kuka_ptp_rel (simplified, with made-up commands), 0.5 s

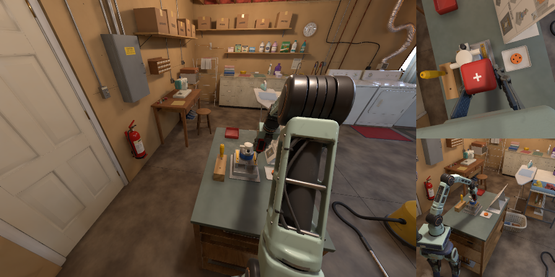R joints 22 31 -4 90 9 38 -15, 608 -252 244, 36 -10 -93, -29 -96 -1, 41. Torso joints 446. Base. Camera 5 126 741, 82 -10 -56, -12 -99 0

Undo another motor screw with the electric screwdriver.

PTP_REL {A1 0.01, A2 -0.12, A3 -0.01, A4 0.06, A5 0.00, A6 0.05, A7 -0.01}
GRIP(31.8)
